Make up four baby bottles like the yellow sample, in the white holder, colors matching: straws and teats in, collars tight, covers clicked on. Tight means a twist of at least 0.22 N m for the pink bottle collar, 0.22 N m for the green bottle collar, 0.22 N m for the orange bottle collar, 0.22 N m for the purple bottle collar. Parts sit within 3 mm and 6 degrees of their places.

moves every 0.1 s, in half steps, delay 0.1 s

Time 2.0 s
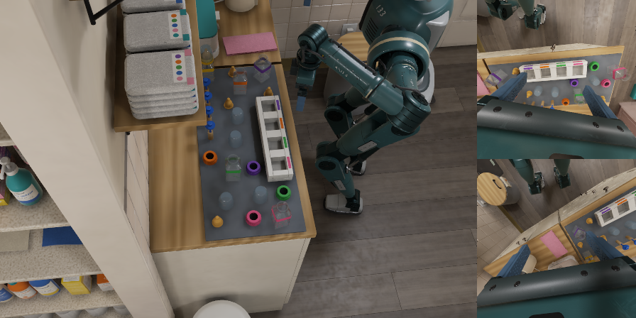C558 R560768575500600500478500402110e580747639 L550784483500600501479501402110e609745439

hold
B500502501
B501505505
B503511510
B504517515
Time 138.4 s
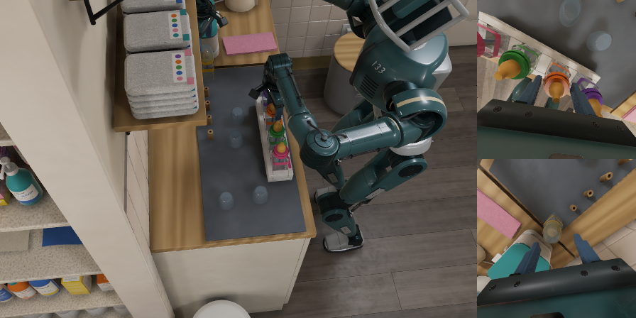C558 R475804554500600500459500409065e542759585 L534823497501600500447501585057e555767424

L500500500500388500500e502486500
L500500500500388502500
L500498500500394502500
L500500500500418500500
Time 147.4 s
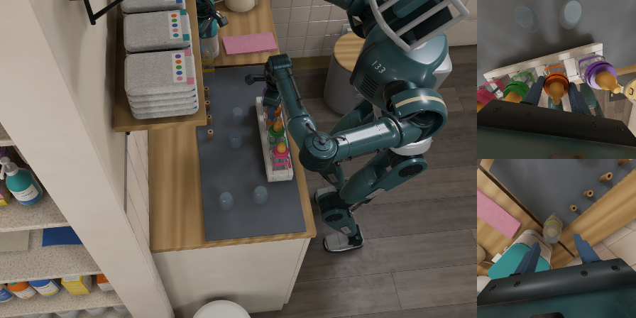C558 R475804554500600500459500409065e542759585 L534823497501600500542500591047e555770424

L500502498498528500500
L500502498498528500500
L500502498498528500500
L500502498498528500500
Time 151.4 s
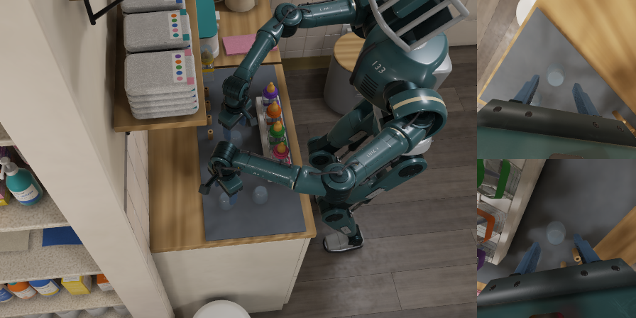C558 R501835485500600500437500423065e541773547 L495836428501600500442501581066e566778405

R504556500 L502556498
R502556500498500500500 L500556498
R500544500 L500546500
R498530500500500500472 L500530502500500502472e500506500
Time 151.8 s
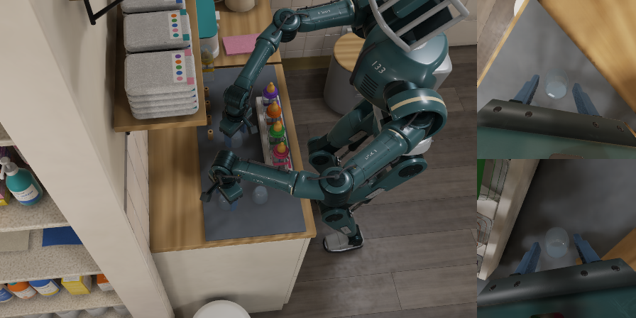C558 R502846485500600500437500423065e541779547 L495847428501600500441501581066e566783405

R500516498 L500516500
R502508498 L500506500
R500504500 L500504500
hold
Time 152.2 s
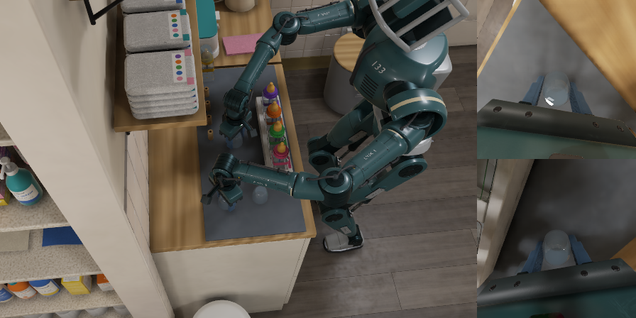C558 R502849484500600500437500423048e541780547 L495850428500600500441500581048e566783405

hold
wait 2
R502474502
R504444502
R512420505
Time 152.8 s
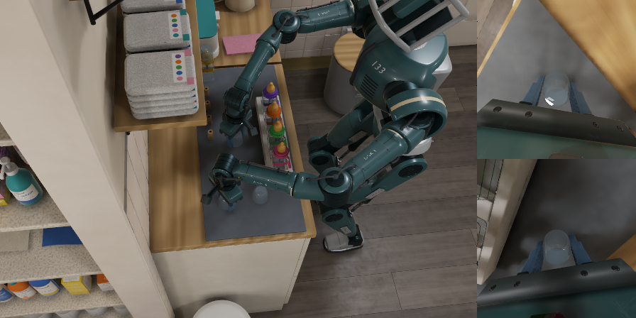C558 R502843485500600500437500422048e541777548 L495850428500600500441500581047e566783405

R523412510500500500500
R533410513e499436534
R541412516
R547416518
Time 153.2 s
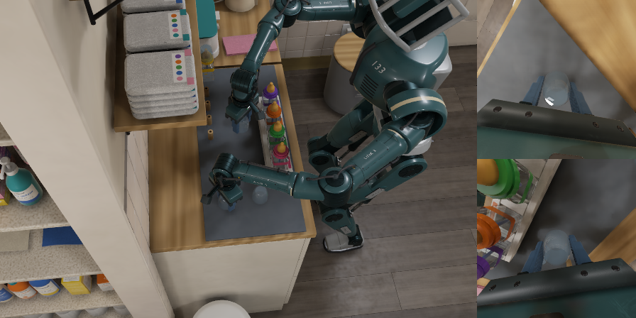C558 R510821488499600499437499422048e540764555 L495850428500600500441500581047e566783405

R552420521
R556426523
R562430524
R566442524
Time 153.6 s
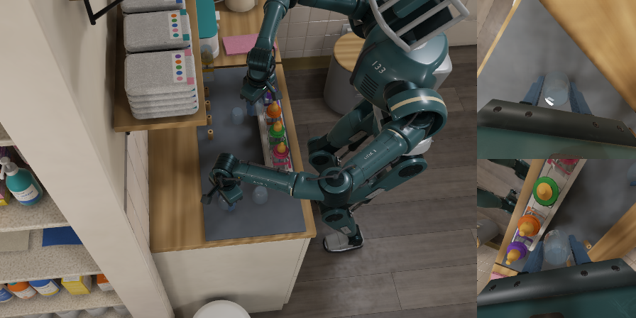C558 R521807492499600499437499422048e542754564 L495850428500600500441500581047e566783405

R566458524
R551488519
R531516513
R516520505
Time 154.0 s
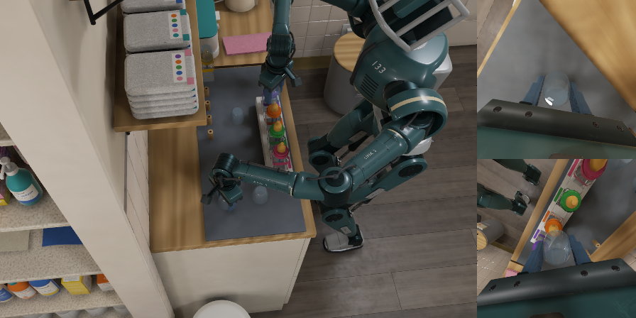C558 R532804496500600499437499422048e543751570 L495850428500600500441500581047e566783405

hold
hold
hold
hold
R498522498
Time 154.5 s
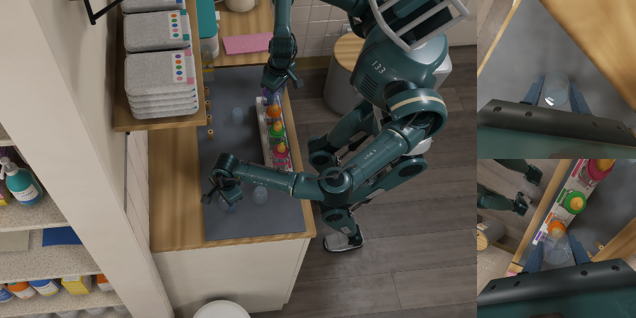C558 R533804496500600499437500422048e543751571 L495850428500600500441500581047e566783405

R498544498
R498554498500500498500
R498554500
R500542500
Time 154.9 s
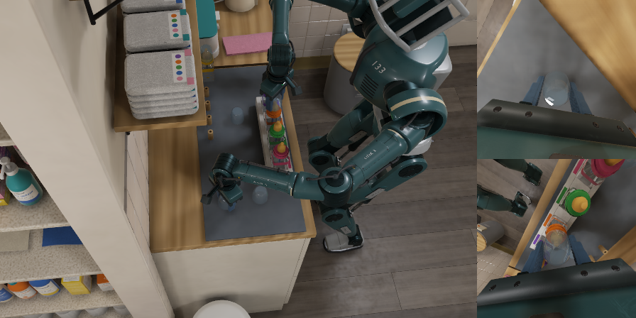C558 R532815496501600500437500422048e541756570 L495850428500600500441500581047e566783405

R500526500
R500518500
R498514500
R498512500
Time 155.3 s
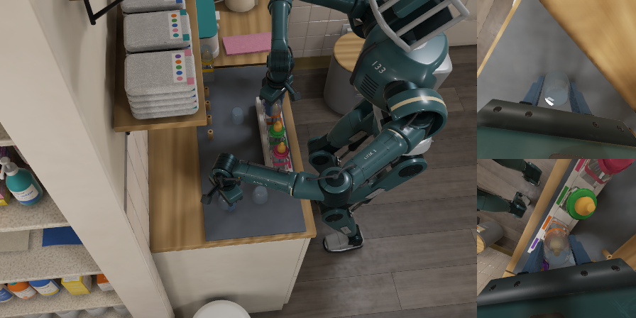C558 R533818496501600499437500423048e541758570 L495850428500600500441500581047e566783405

hold
R498512502
hold
R498510502500500500514
R498504500
R498498500 L500498500
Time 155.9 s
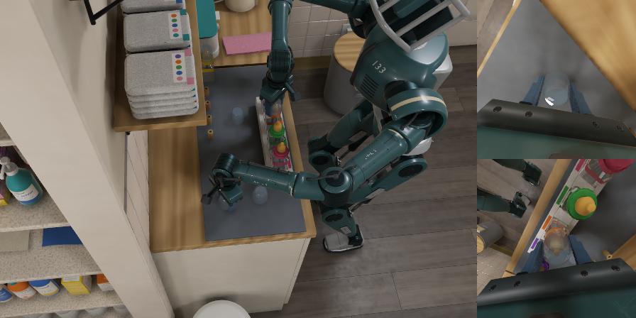C558 R532819496501600500437500423061e541759570 L495850428500600500441500581047e566783405

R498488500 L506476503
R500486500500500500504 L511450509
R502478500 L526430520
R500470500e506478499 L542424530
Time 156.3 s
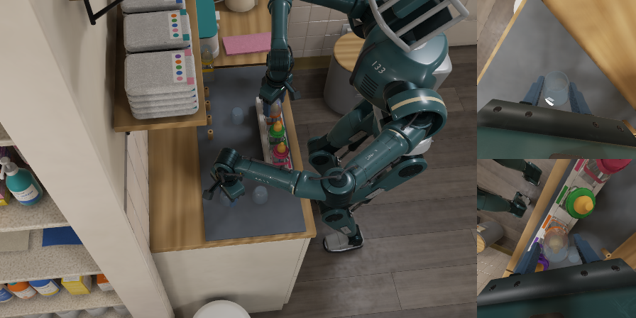C558 R532816496501600500437500423066e541757571 L498841430500600500441500581047e568779402

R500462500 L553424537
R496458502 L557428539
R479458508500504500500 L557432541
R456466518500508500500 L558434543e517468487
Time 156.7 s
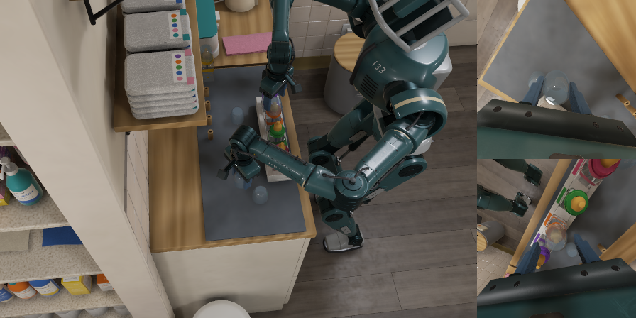C558 R529806497501600499435500424066e543752571 L511823439499600499441500581048e574773397

R435498528500514500500 L560434544e517466489
R421534535500518500500 L560436546
R417560535500518500500 L562440546
R423574531502518500500 L564444548
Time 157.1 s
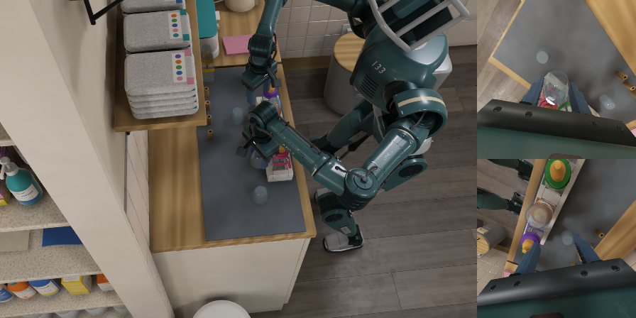C558 R515812504501600499427500431066e541757574 L522811447499600499441500581047e577767395

R435580526502518502500 L566452548
R448582521500516502500 L562464546
R465574515500512502500 L549488537
R479560508500508502500 L532510525
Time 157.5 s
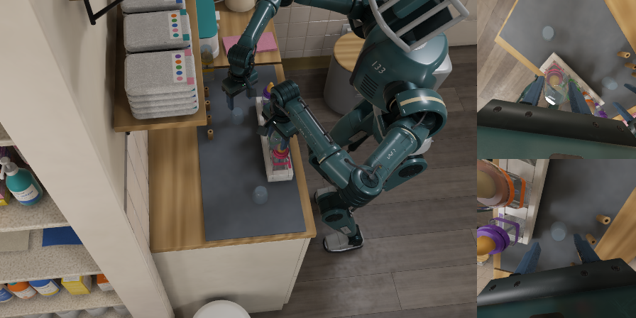C558 R503829509501600500420501440066e539767574 L535804457499600499441500581047e578763395

R492532501 L515514511
R498510500
hold
hold
R504522498 L502520500e502500498
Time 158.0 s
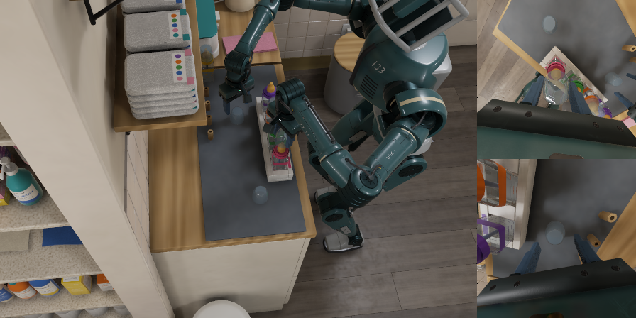C558 R502833509500600500419500441066e539769573 L537805458500600500441500581047e577764395

R506544499 L504542502
R506556501 L502554502
R502556500 L500554500
R500544500 L500542498
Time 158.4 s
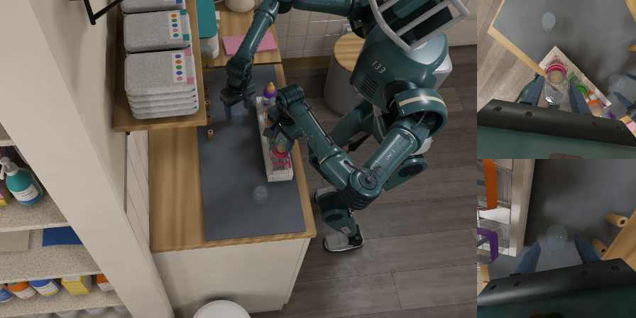C558 R503843509500600500419500441066e538774573 L537814458500600500441500581047e578768394

R500530500500500500472 L500526500
R500518500 L500526500
R498510498 L500530500
L498528498
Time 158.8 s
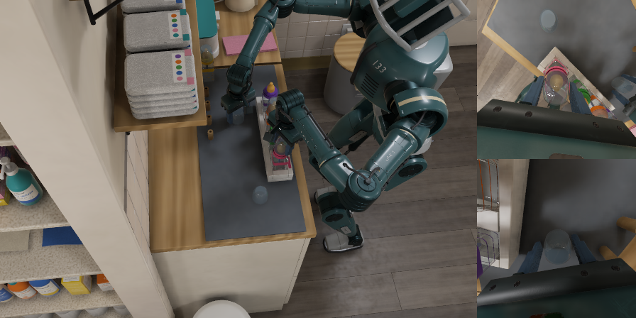C558 R504848509500600500419500441049e538776573 L538817458499600498441500581048e577768395

R498504498 L498526498
L498522498
hold
hold
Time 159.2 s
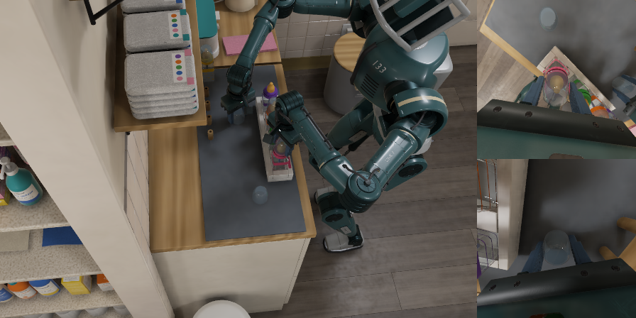C558 R504848509500600500419500441047e538776573 L538818458500600500441500581047e578769394

hold
L498524498
L498528498
hold
hold
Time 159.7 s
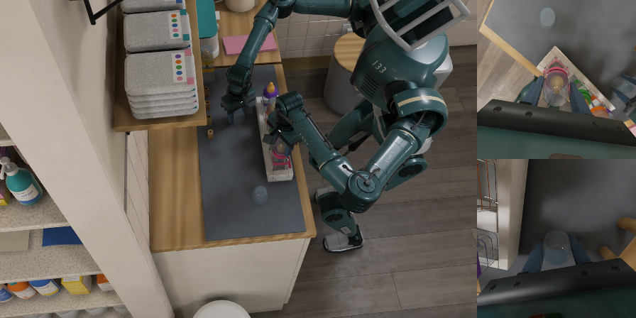C558 R504848509500600500419500441047e538776573 L537818458500600500441499581048e578769394

hold
hold
R498476500 L500514500498502500515
R498448500 L500506500
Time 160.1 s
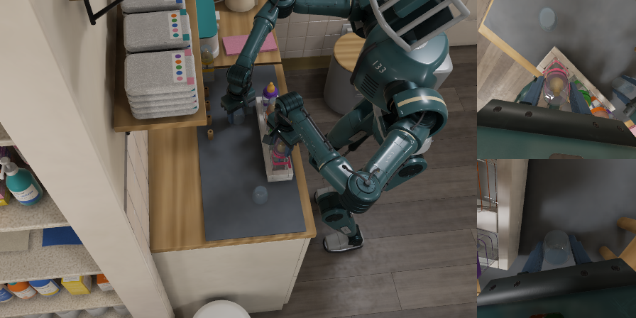C558 R504848509500600500419500441047e538775573 L537819458500600500441499581048e578769394

R502420500e503454506 L500500500
R510410503e507446511 L502486500500500502508
R518404506 L502478500
R524408506 L500470500
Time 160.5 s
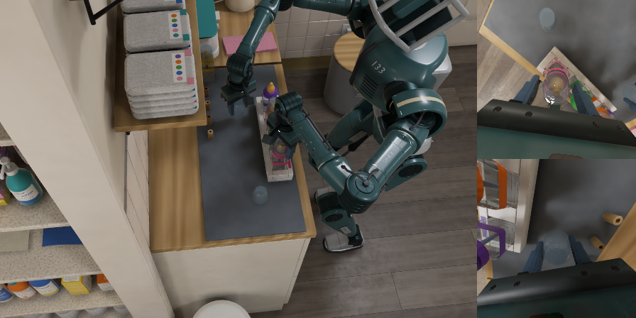C558 R505831509500600500419500441047e540765576 L538818458500600500442500581066e578769394

R533412509 L498462500500498500500e502476502
R541416510 L498458498500494500500
R553422513 L489456483498482498500
R561432515 L479464464500468498500
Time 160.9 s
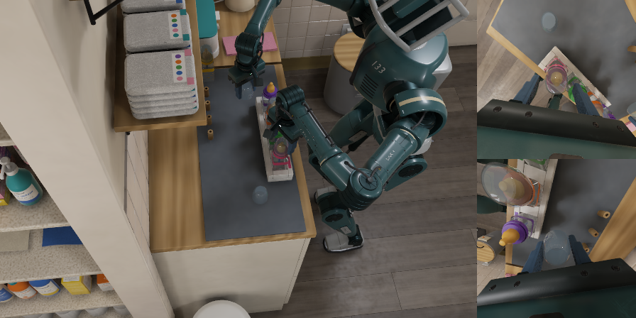C558 R513812511500600500419500441047e543755581 L537810458500600500439500579066e578764395

R569448518 L465498443500448500500
R571468518 L456536430500434500500
R557494513 L454562428500426500500
R537516509 L458572434500426500500
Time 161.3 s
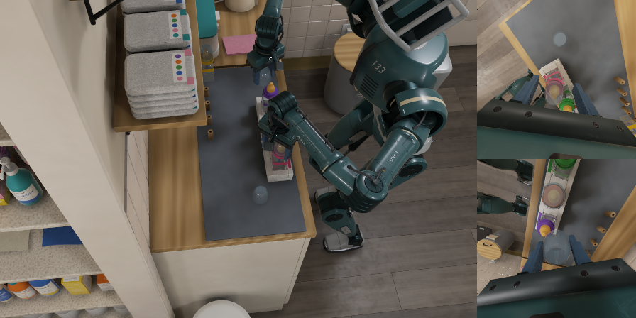C558 R527802515499600500419499441047e546750588 L529811445501600500412501548066e582768391

R520516506 L465580445500430500500e511524489
L472582453500438502500
R500502500 L483572470498454502500
L489556485498470500500
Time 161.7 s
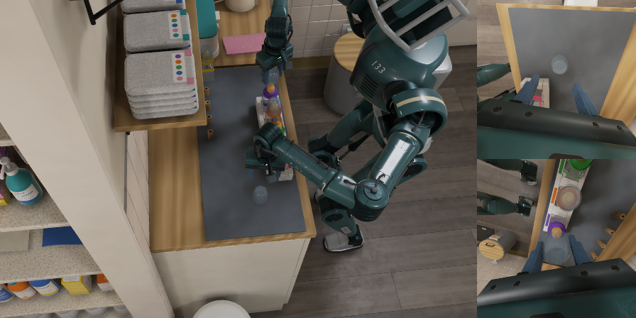C558 R531804516500600500419500441047e546751589 L522828434501600500400501500066e584773389

L494530495500486500500
R500500500 L498510498
hold
L502500500
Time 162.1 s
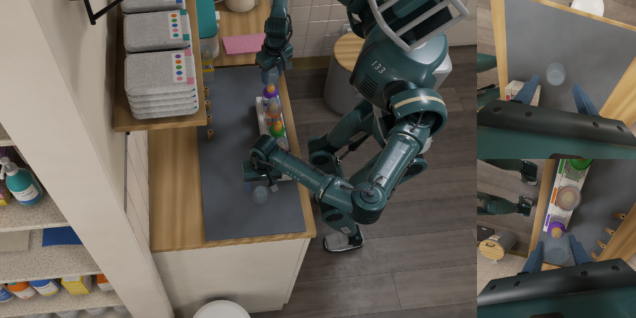C558 R531804515500600500419500441047e546751589 L521834433501600500400501491066e583775389

R500504500 L502504500500500500500
R500522500e500502500 L502522500
R500542500 L502544498500498500500
R498552500 L502556498
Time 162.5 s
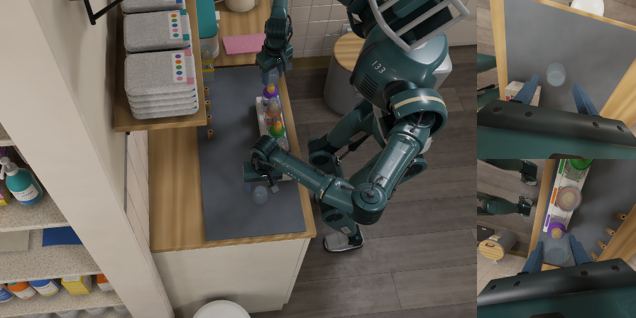C558 R531807515500600500419500441047e546752589 L522837433501600500400501491066e583777389

R500554500 L500556500
R500542500 L500546502
R500528500 L500530500500500500472e500504500
R500520500 L500516500
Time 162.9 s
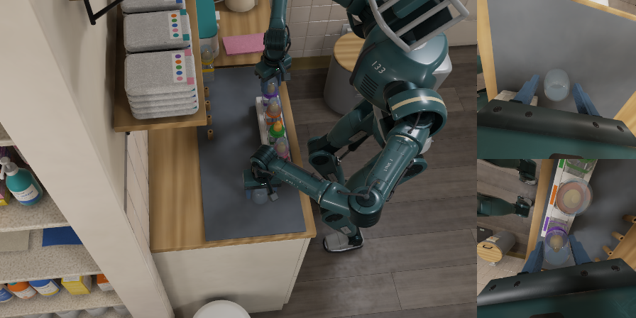C558 R530817515500600500419500441047e544756589 L522848433501600500401501490066e583780390

R500516500 L498508500
R500514502 L500506500
hold
hold
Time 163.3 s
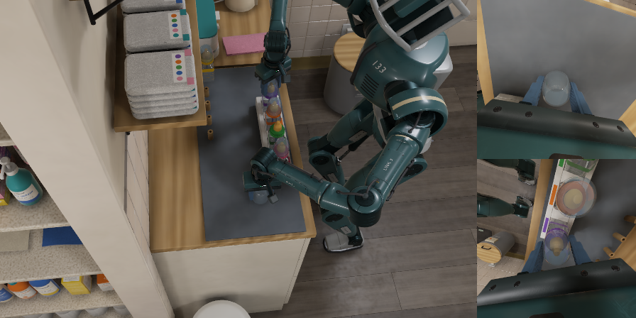C558 R531818515500600500419500441047e544757589 L522849433501600500401501490047e583780390

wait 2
R498506500500500500515 L500470500
R498498500 L500436502
R500492500 L501408508
R502482500 L507394515
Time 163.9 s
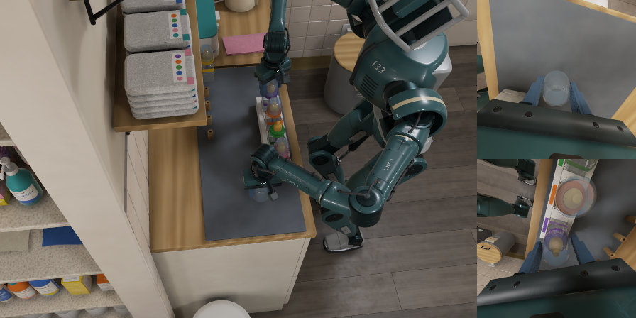C558 R530818515500600500419500441062e544756589 L522841433501600500400501490047e583776389

R500462500 L510392525e495458506
R500440502500496500500 L511398535e491452511
R507430507500484500500 L512404545
R517432512500472500500 L517408558
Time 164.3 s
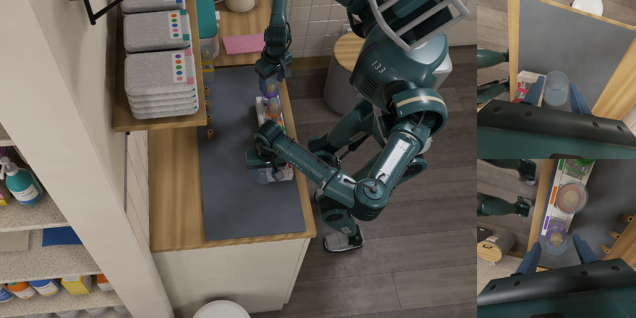C558 R531809516500600500421500439062e546752590 L524818439500600500401500490047e582767391

R524440518500466500500 L522418570
R530448523502466500500 L525432581
R532458525502472500500 L526450591
R530466523500478498500e516482522 L527468597e464468545
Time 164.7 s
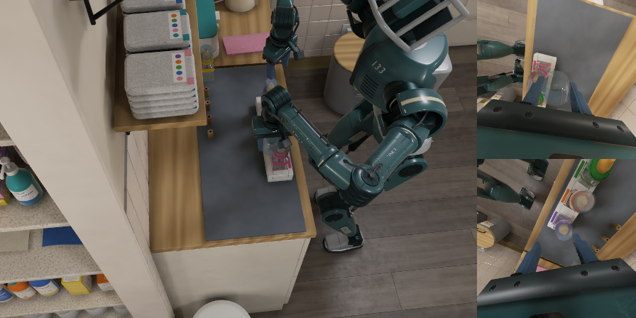C558 R536796520499600500437500422062e549748594 L529801455500600499401500490047e575760399

R519480516500486498500e511488515 L527492597
L526516591
L518536564
L509542537
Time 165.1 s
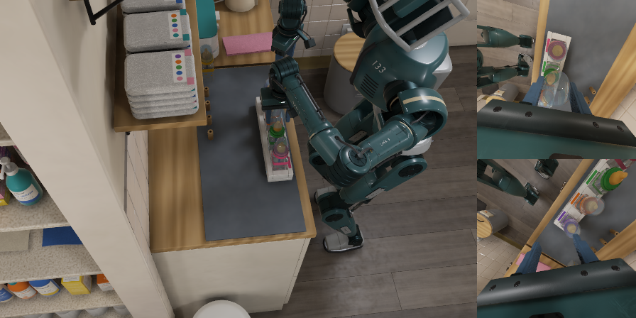C558 R540792522500600500444500417062e550747596 L535801475501600499401501490047e567757408

L505530514
hold
hold
hold
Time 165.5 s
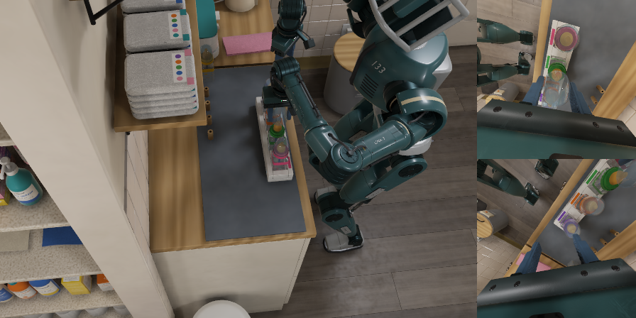C558 R540793522500600500444500417062e550747596 L536806478501600500401501490047e566759409

L498520500
L498542500
L498554500
L498552500
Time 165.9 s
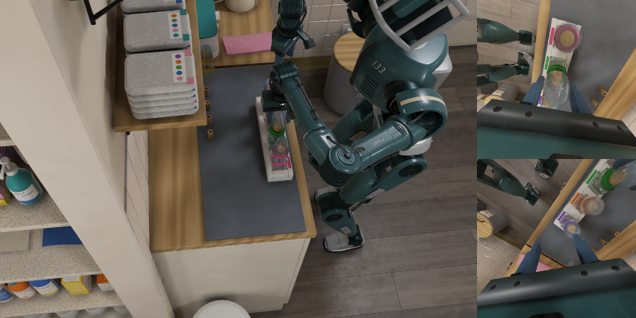C558 R540793522500600500444500417062e550747596 L535815478501600500401501490047e566762408

L500540500
L500528500
L500520500e500502500
L500518500
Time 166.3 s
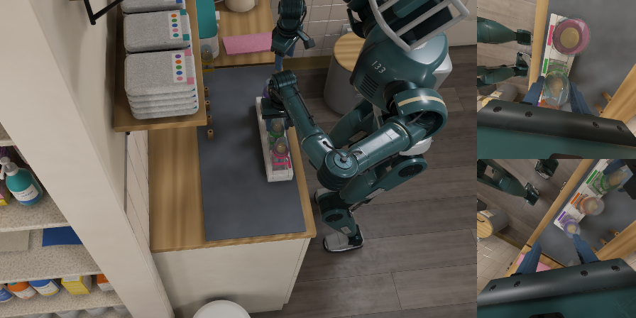C558 R540792522500600500444500417062e550747596 L535819478501600500401501490047e565765408

hold
hold
L500508500502500500515
L500500500
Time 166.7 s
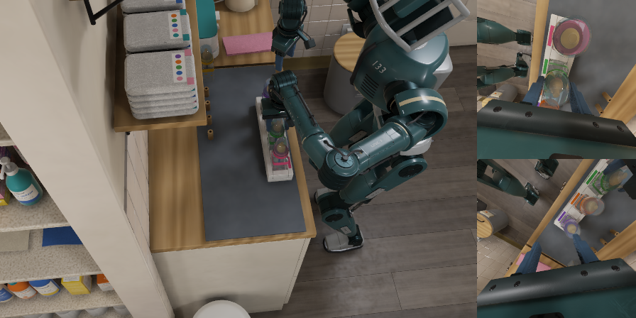C558 R540793522500600500444500417062e550747596 L535820478501600500401501490054e565765408

L498490502
L500484502500500502518
L500478500
L500470500
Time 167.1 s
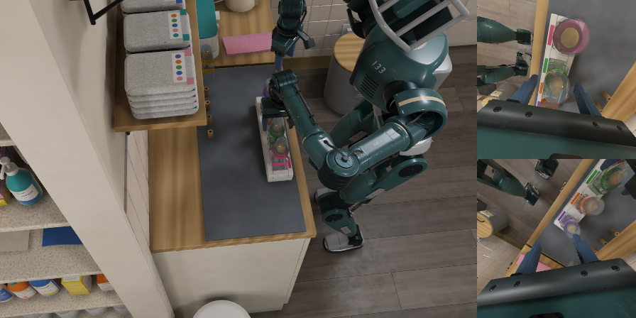C558 R540792522500600500444500417062e550747596 L535817478500600500401500490080e566764408

L500462500
L502456498
L515448491
L530440481
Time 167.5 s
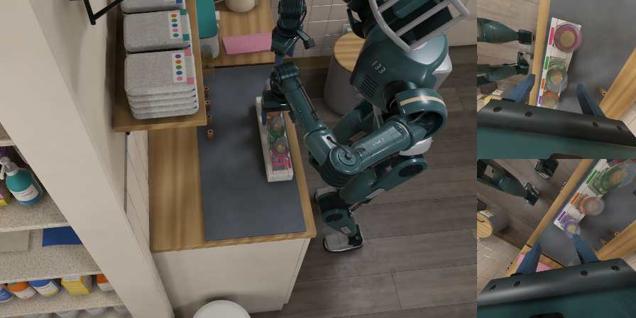C558 R540793522500600500444500417062e550747596 L536808477500600500401500490080e567760407

L545434472e535468473
L555438469
L551454470
R500500500 L540474476
